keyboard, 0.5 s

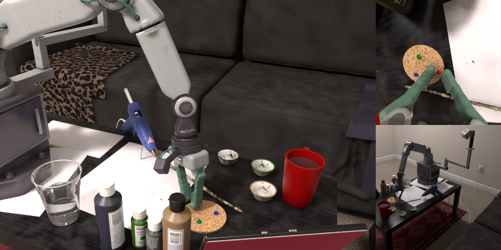R 23 476 581, 10 99 -13, -59 16 79, 17. Camera 502, 1 45 89, 100 -3 0

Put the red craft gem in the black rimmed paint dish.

> d4 f2 w1 i7 e1 j5
